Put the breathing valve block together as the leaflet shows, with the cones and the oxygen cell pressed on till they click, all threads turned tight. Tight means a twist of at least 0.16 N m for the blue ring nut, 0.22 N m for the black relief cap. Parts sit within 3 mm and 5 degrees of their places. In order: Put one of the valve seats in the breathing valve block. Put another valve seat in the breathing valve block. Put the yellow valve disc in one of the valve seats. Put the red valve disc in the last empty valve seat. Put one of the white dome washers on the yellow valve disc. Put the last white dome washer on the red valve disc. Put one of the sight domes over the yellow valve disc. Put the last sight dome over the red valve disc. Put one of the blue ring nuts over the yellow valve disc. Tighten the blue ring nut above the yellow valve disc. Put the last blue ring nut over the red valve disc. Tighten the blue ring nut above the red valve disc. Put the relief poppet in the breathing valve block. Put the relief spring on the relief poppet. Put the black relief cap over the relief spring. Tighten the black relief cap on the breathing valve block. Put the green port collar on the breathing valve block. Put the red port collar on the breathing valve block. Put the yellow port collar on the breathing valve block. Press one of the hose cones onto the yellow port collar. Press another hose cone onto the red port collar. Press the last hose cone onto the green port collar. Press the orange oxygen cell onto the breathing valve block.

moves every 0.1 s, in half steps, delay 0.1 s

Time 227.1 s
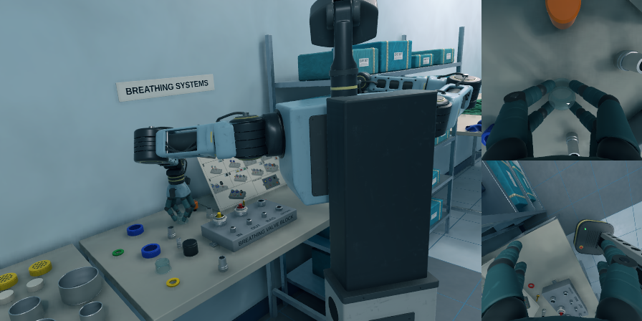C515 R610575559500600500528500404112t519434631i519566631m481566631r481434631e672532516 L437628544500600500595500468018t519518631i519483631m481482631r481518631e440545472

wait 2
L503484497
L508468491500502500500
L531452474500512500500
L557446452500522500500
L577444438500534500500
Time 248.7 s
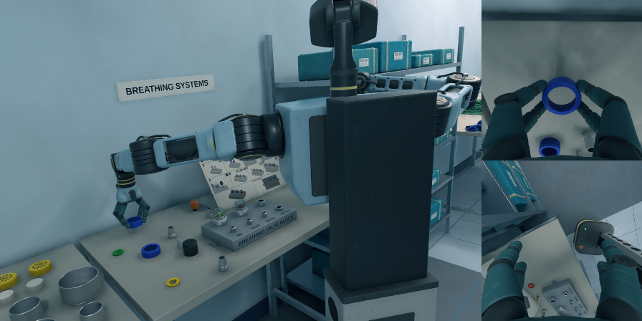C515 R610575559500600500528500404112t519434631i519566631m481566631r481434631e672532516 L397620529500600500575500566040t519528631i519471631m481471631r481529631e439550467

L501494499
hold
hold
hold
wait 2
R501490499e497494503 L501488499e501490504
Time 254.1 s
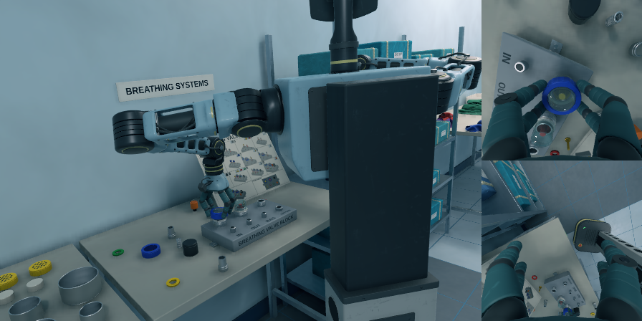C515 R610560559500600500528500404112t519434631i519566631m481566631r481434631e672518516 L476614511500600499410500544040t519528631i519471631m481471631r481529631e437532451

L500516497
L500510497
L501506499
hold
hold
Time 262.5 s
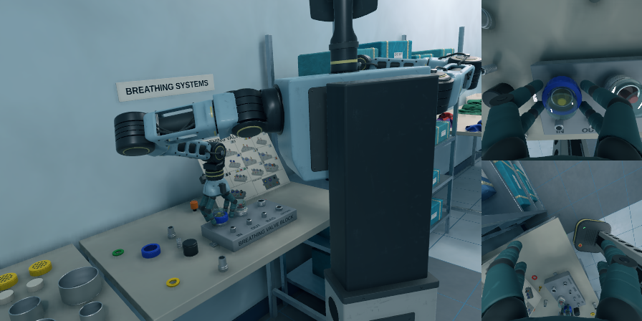C515 R610560559500600500528500404112t519434631i519566631m481566631r481434631e672518516 L476617512500600500565500576052t519534631i519465631m481466631r481535631e437533452

L501500499501358501500
L501498499501358499500
L501498499501358499500
L501498499500360500500
L501498499500360500500
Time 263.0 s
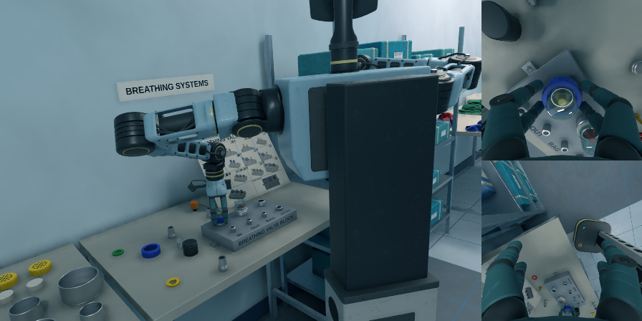C515 R610560559500600500528500404112t519434631i519566631m481566631r481434631e672518516 L476617512500600500478500597052t519534631i519465631m481466631r481535631e437533452

L501500499500366500500t500495500i500505500m500505500r500495500
L500500497500404500500
L499500499500448500500i500505500m500505500r500495500
L500500497500482500500t500501500i500505500m500505500r500495500
Li500499500m500501500r500501500
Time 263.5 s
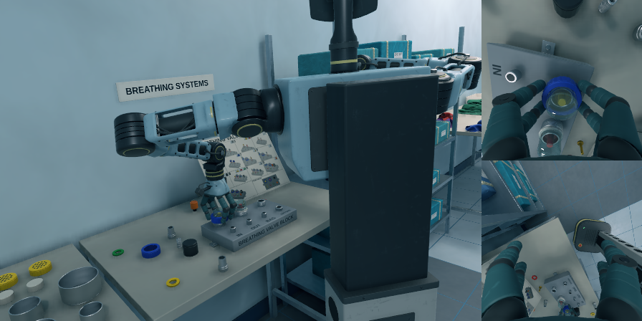C515 R610560559500600500528500404112t519434631i519566631m481566631r481434631e672518516 L476617512500600500418500558045t519531631i519469631m481470631r481531631e437533452

Lt500497500i500505499m500505499r500495499
Lt500492499i500510498m500510498r500490498
Lr500489498
L501498499500508500500m500510498
L501498499500546500500i500510498
L501498499500590500500
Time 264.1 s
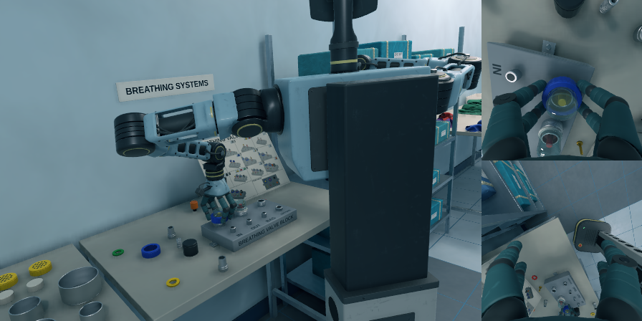C515 R610560559500600500528500404112t519434631i519566631m481566631r481434631e672518516 L476617512500600500422500563042t519529631i519471631m481471631r481530631e437534452

L501498499500626500500
L501500499500640500500
L501500499500644500500e499496507
L501498499500644500500
L501498499500644500500
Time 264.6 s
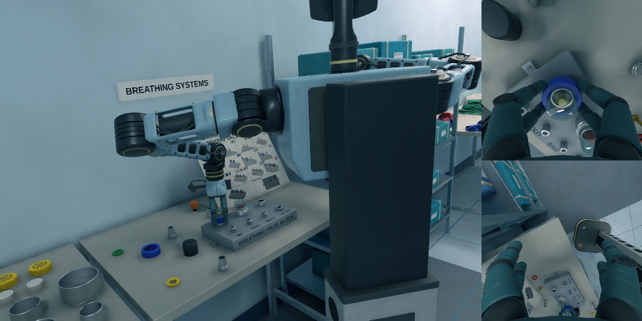C515 R610560559500600500528500404112t519434631i519566631m481566631r481434631e672517516 L476617512500600500507500600042t519529631i519471631m481471631r481529631e437533452

L501498499500644500500
L501498499500644500500
L501498499500644500500
L501498499500644500500
L501498499500644500500
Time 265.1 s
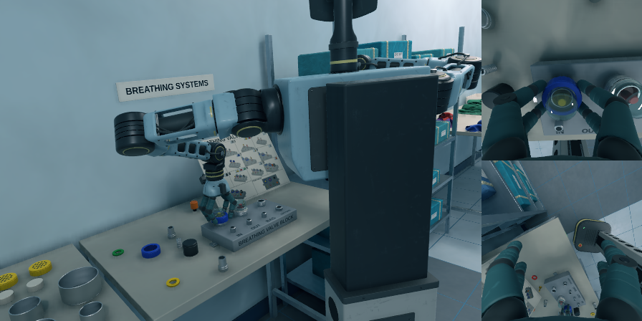C515 R610560559500600500528500404112t519434631i519566631m481566631r481434631e672517516 L476617512500600500590500544042t519529631i519471631m481471631r481529631e437533452

L501498499500644500500
L501498499500644500500
L501498499500644500500
L501498499500644500500
L501498499500644500500
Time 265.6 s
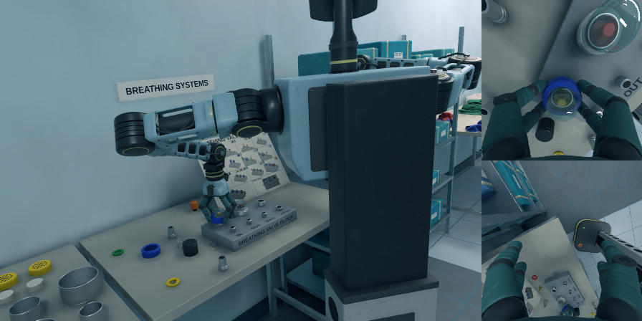C515 R610560559500600500528500404112t519434631i519566631m481566631r481434631e672517516 L476617512500600500583500445042t519529631i519471631m481471631r481529631e437533452

L501498499500644500500
L501498499500644500500
L503498497500644500500
L503498497500644500500
L503498497500636500500
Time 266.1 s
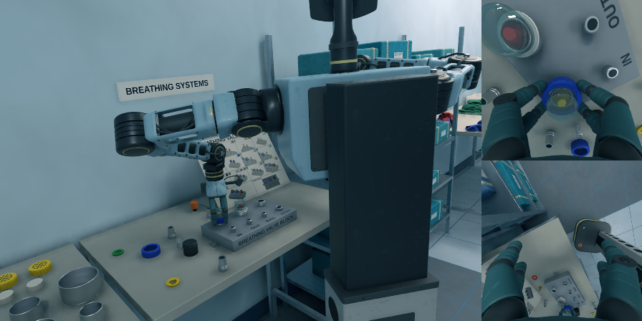C515 R610560559500600500528500404112t519434631i519566631m481566631r481434631e672517516 L476617512500600500494500400042t519529631i519471631m481471631r481529631e437533452

L503498497500598500500
hold
L501498499500518500500
hold
hold
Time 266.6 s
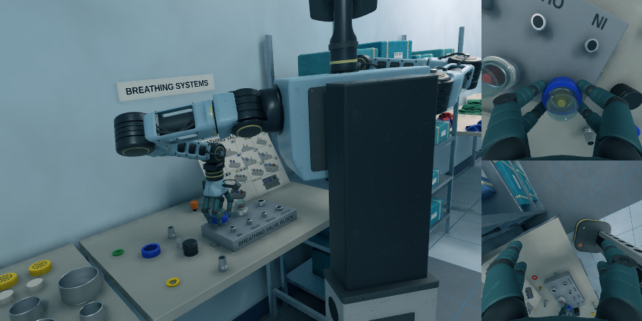C515 R610560559500600500528500404112t519434631i519566631m481566631r481434631e672517516 L476617512500600500453500412042t519529631i519471631m481471631r481529631e437533452

hold
Lt500497499i500505499m500505499r500495499
Lt500499500i500499500m500499500r500499500
Lt500502500i500498500m500498500r500502500
Lt500504500i500496500m500496500r500504500
Lt500504500i500496500m500496500r500504500
Li500497500m500497500
Lm500497500
Lt499501500
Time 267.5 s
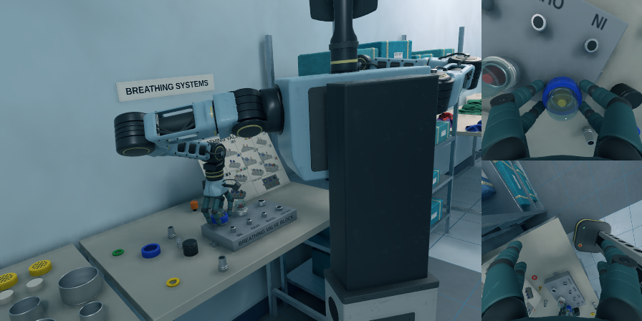C515 R610560559500600500528500404112t519434631i519566631m481566631r481434631e672517516 L476617512500600500453500412051t519534631i519466631m481467631r481534631e437533452

L500500497500476500500r500501500
L501500499500432500500
L501498499500390500500
L501498499500366500500
L501498499500358500500
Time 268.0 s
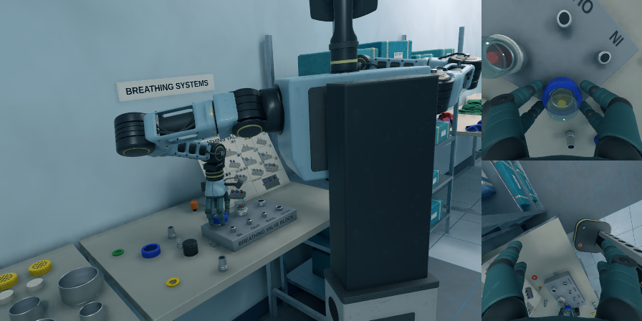C515 R610560559500600500528500404112t519434631i519566631m481566631r481434631e672517516 L476617512500600500501500400052t518534631i519466631m481465631r481534631e437533452

L500500497500356500500
L500500497500356500500
L500498497501356501500
L501498499501356501500
L501498499500356500500
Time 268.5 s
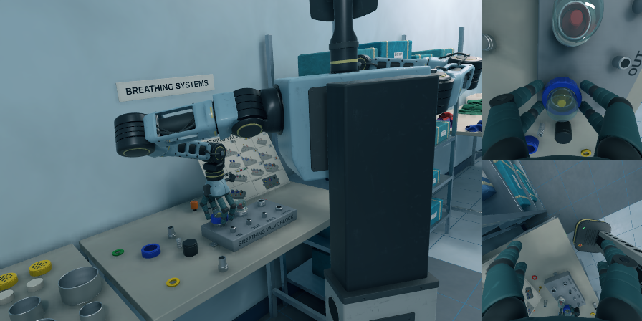C515 R610560559500600500528500404112t519434631i519566631m481566631r481434631e672517516 L476617512500600500587500451052t518534631i519466631m481465631r481535631e437534452

L501500499500356500500
L500500497500356500500
L500500497500356500500
L501498499501356501500
L501498499501356501500
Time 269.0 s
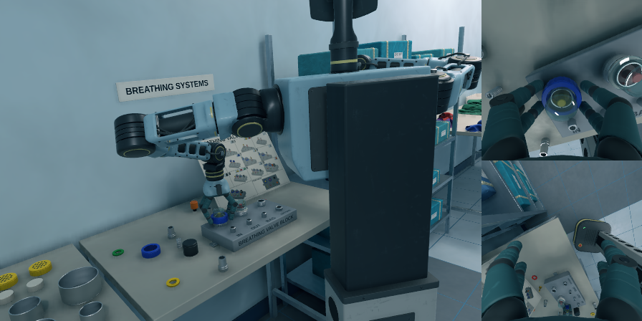C515 R610560559500600500528500404112t519434631i519566631m481566631r481434631e672517516 L476617512500600500586500551052t518534631i519466631m481465631r481535631e437534452

L501500499500356500500
L501498499500356500500
L501500499500356500500
L500500497500356500500
L501500499501356501500
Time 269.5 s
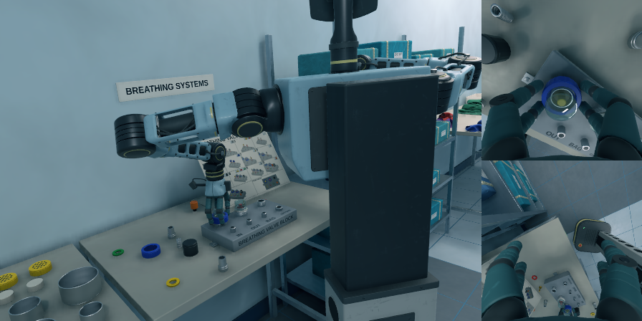C515 R610560559500600500528500404112t519434631i519566631m481566631r481434631e672517516 L476617512500600500500500600052t518534631i519466631m481465631r481535631e437534452

L500498497501356501500
L501498499500356500500
L501498499500382500500t500495500i500505500m500505500r500495500
L501500499500426500500
Lr500495500
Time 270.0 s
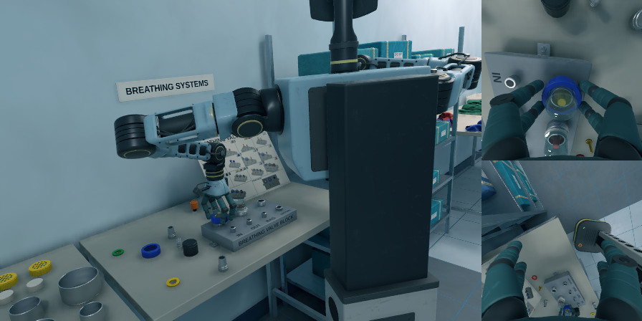C515 R610560559500600500528500404112t519434631i519566631m481566631r481434631e672517516 L476617512500600500421500561046t518531631i519468631m481468631r481532631e437535452

Lt500501500i500505500m500505500r500495500
Li500499500m500505500r500495500
Li500499500m500501500r500501500
Lt500496500i500505499m500504499r500495499
Lt500492499i500511498m500509498r500489498
L499498499500524500500m500510498
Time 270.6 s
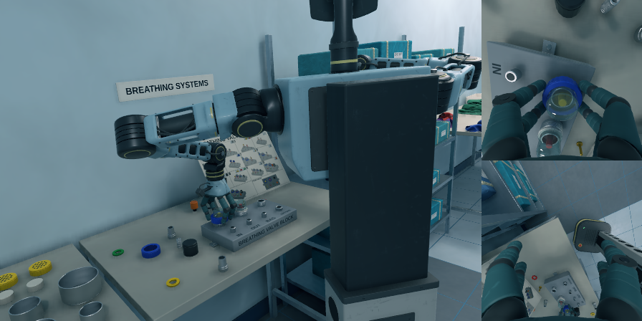C515 R610560559500600500528500404112t519434631i519566631m481566631r481434631e672517516 L476617512500600500418500558043t518531631i519471631m481471631r481530631e437535452

L500498497500568500500e499494504
L500498497500610500500
L501498499500634500500
L501498499500642500500
L501498499500644500500
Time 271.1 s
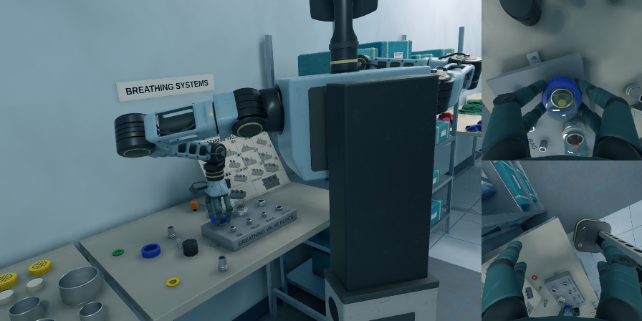C515 R610560559500600500528500404112t519434631i519566631m481566631r481434631e672517516 L476617512500600500476500597042t519530631i519471631m481472631r481529631e437534452

L501498499500644500500
L501498499500644500500
L500498500500644500500
L500498500500644500500
L501498499500644500500
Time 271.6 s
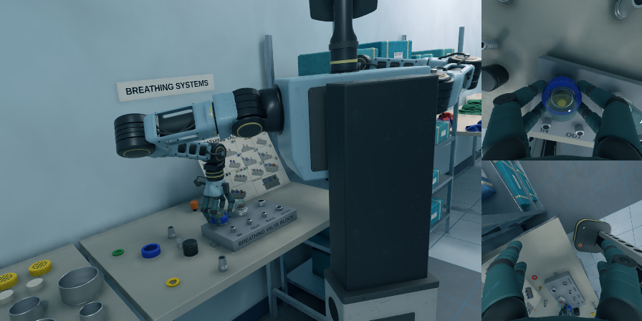C515 R610560559500600500528500404112t519434631i519566631m481566631r481434631e672517516 L476617512500600500564500577042t519529631i519471631m481472631r481529631e437534452

L501498499500644500500
L501498499500644500500
L501498499500644500500
L501498499500644500500
L501498499500644500500
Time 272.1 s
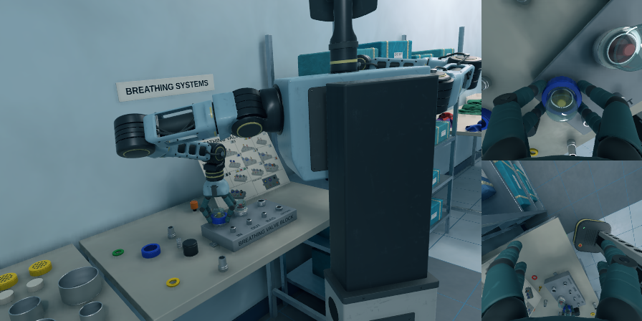C515 R610560559500600500528500404112t519434631i519566631m481566631r481434631e672517516 L476617512500600500596500473042t519529631i519471631m481472631r481529631e437534452

L501498499500644500500
L503498500500644500500
L503498500500646500500
L503498500500646500500
L501498499500644500500
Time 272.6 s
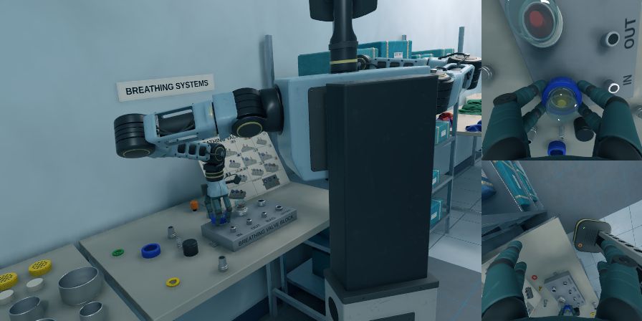C515 R609560559500600500528500404112t519434631i519566631m481566631r481434631e672517516 L476617512500600500525500403042t519529631i519471631m481472631r481529631e437534452

L501498499500644500500
L503498497499618501500
L503498497499574501500
L503498497500534500500
L501498499500510500500
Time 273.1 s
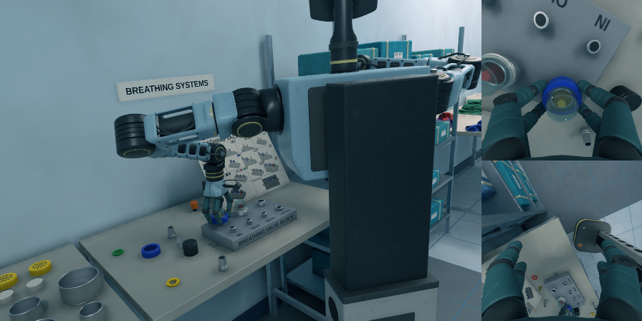C515 R610560559500600500528500404112t519434631i519566631m481566631r481434631e672517516 L476617512500600500453500412042t519529631i519471631m481472631r481529631e437534452

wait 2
Lt500496500i500508499m500507499r500493499
Lt500499500i500503500m500502500r500498500
Lt500501500i500499500m500499500r500501500
L503498497t500503500i500497500m500497500r500503500
Lt500504500i500495500m500495500r500504500
Lm500496500
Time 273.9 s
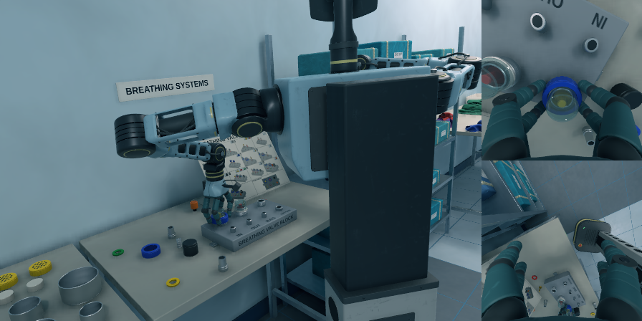C515 R610560559500600500528500404112t519434631i519566631m481566631r481434631e672517516 L476617512500600500452500412048t519532631i519468631m481469631r481532631e437534452

hold
Lm500498500r500502500
L500500500500492500500
L500500500500450500500
L500498497500402500500t500501500m500499500r500501500
L500498497500366500500
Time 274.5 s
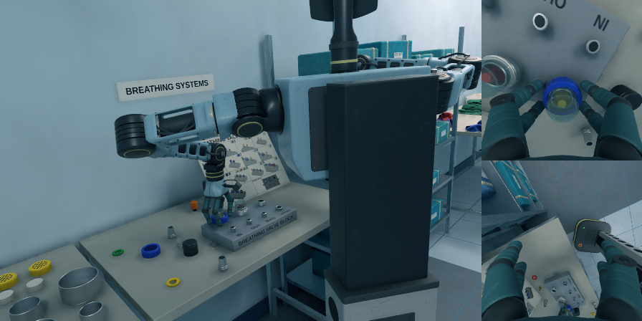C515 R610560559500600500528500404112t519434631i519566631m481566631r481434631e672517516 L476617512500600500465500406052t519534631i519466631m481466631r481534631e437534452

L500498497501350501500
L501500499501346501500
L501500499501346501500
L501500499501346499500
L500498497501346499500
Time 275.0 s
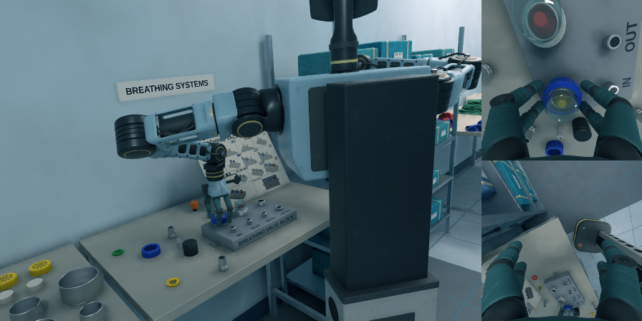C515 R610560559500600500528500404112t519434631i519566631m481566631r481434631e672517516 L476617512500600500566500425053t519535631i519466631m481465631r481534631e437535452

L500498497503346500500
L500498497500346500500
L501500499500346500500
L501498499500344500500
L501500499500344500500
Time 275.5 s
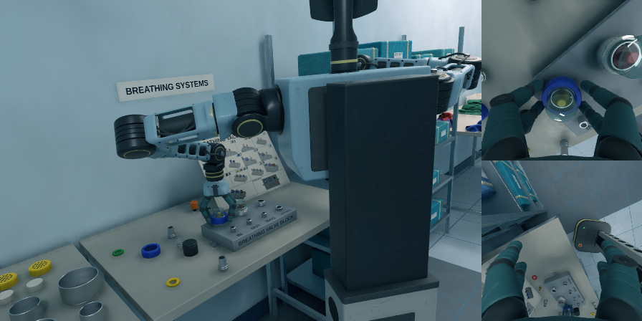C515 R610560559500600500528500404112t519434631i519566631m481566631r481434631e672517516 L476617512500600500596500526053t519535631i519466631m481465631r481535631e437535451

L501500499500346500500
L501498499500346500500
L500498497500346500500
L500498497500346500500
L501500499501346501500
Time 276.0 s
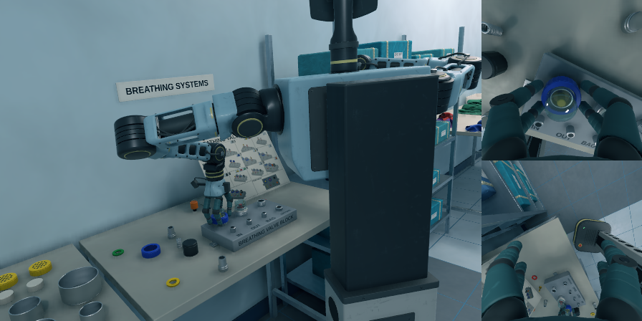C515 R610560559500600500528500404112t519434631i519566631m481566631r481434631e672517516 L476617512500600500518500598053t519535631i519466631m481465631r481535631e437535451

L501500499500346500500
L501500499500346500500
L501498499500344500500
L501498499500352500500t500495500i500505500m500505500r500495500
L500500497500394500500
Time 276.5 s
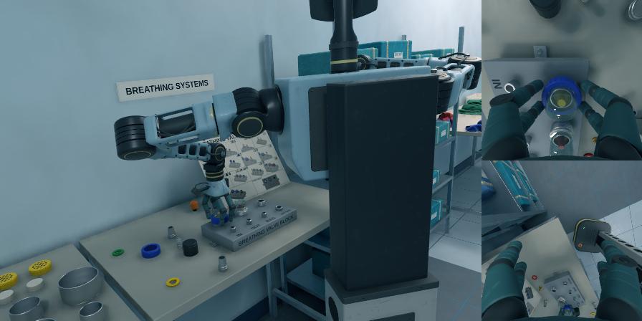C515 R610560559500600500528500404112t519434631i519566631m481566631r481434631e672517516 L476617512500600500419500559053t519535631i519466631m481465631r481534631e437535451

Lt500495500i500505500m500505500r500495500
Lt500495500i500505500m500505500r500495500
L501498499500496500500t500499500i500501500m500501500r500499500
Lt500497499i500506499m500506499r500494499
Lt500494499i500511498m500511498r500489498
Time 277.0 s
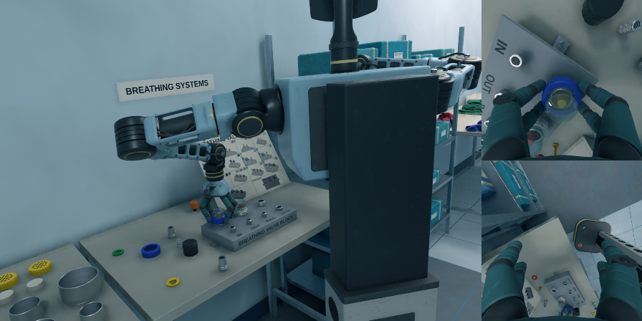C515 R610560559500600500528500404112t519434631i519566631m481566631r481434631e672517516 L476617512500600500404500527043t519530631i519470631m481470631r481530631e437536451

hold
L501498499500508500500
L501498499500546500500
L501498499500592500500e499494504
L500500497500626500500
L500500497500640500500
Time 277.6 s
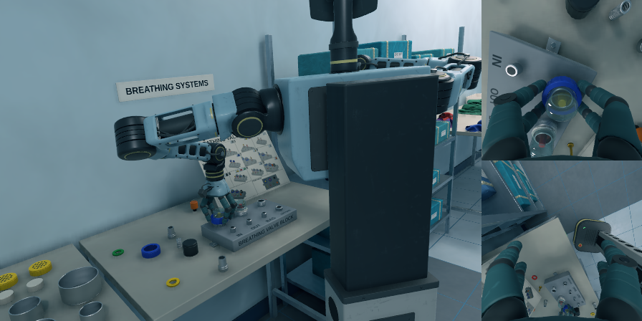C515 R610560559500600500528500404112t519434631i519566631m481566631r481434631e672517516 L476617512500600500423500563043t519530631i519470631m481471631r481529631e437535451

L500500497500642500500
L501498499500644500500
L501498499500644500500
L501498499500644500500
L501498499500644500500
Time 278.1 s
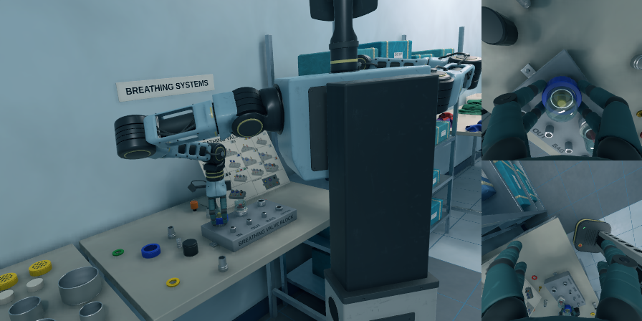C515 R610560559500600500528500404112t519434631i519566631m481566631r481434631e672517516 L476617512500600500515500599043t519530631i519470631m481471631r481529631e437535451

L501498499500644500500
L501498499500644500500
L501498499500644500500
L501498499500644500500
L501498499500644500500
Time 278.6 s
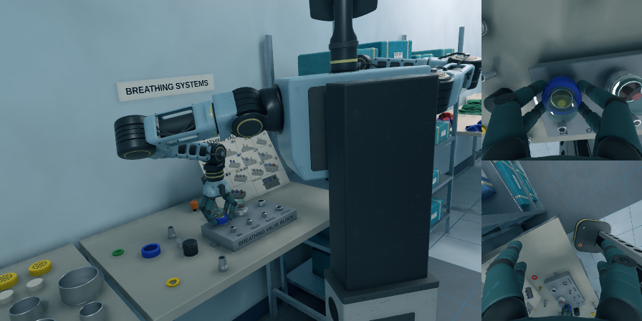C515 R610560559500600500528500404112t519434631i519566631m481566631r481434631e672517516 L476618512500600500593500537043t519529631i519470631m481471631r481529631e437535452

L501498499500644500500
L501498499500644500500
L501498499500644500500
L501498499500644500500
L501498499500644500500
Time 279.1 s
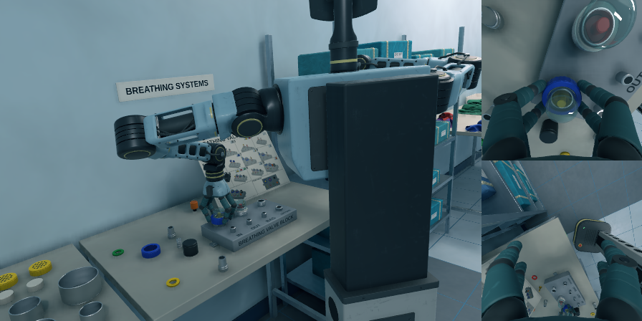C515 R610560559500600500528500404112t519434631i519566631m481566631r481434631e672517516 L476618512500600500578500438043t519529631i519470631m481471631r481529631e437535451

L501498499500644500500
L501498499500644500500
L501498499500636500500
L501498499500598500500
L501498499500554500500
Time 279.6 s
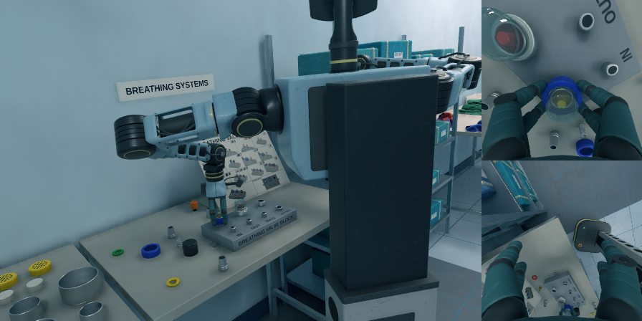C515 R610560559500600500528500404112t519434631i519566631m481566631r481434631e672517516 L476618512500600500493500400041t519529631i519471631m481472631r481529631e437535451

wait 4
Lt499498499i500505499m500504499r500495499
Lt500499500i500499500m500501500r500501500
Lt500502500i500498500m500498500r500502500
Lt500504500i500496500m500496500r500504500
Lt500508500i500493500m500492500r500507500
Lt499508500i500494500m500491500
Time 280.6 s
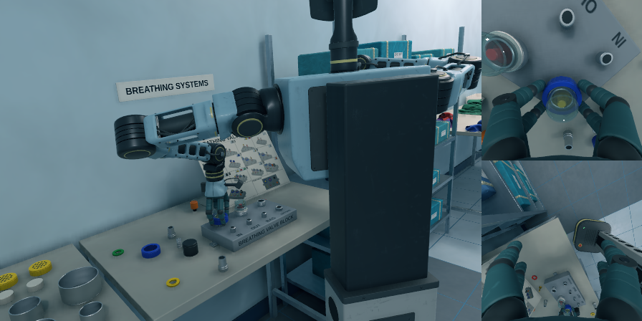C515 R610560559500600500528500404112t519434631i519566631m481566631r481434631e672517516 L476618512500600500484500401049t519533631i519467631m481468631r481533631e437535451

Lt499504500m500494500r500504500
Lm500498500
L501490499
L501472499
L499442496500496500500
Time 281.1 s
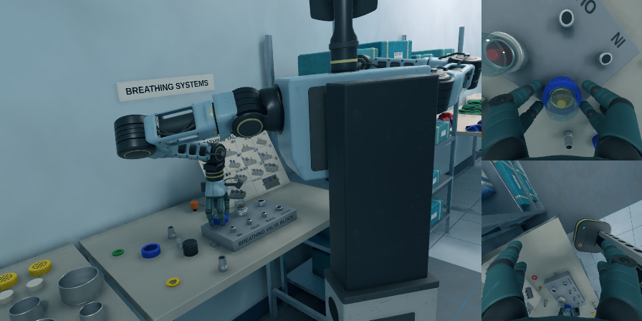C515 R610560559500600500528500404112t519434631i519566631m481566631r481434631e672517516 L476617512500600500484500401057t519537631i519463631m481463631r481537631e437535451

L494410494500490500500
L471402483500472500500t500502500i500497500m500498500r500503500
L437420470500450500500e503436436
L407458455500426500500e511434419
L387494447499410499500i500499500
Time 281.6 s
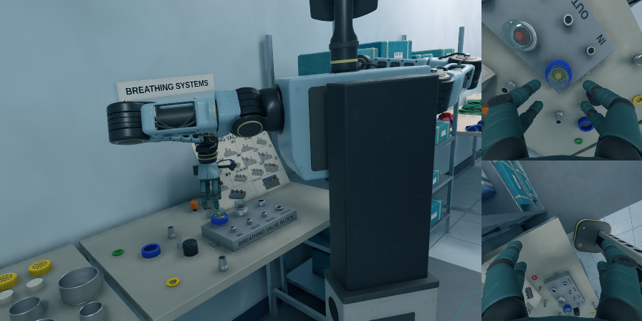C515 R610560559500600500528500404112t519434631i519566631m481566631r481434631e672518516 L468600508500600501508501400061t519539631i519461631m481462631r481539631e438523441

L382520444500398500500
L379534444500392500500
L383544445499390501500
L383548445499390501500
L386550445499398501500
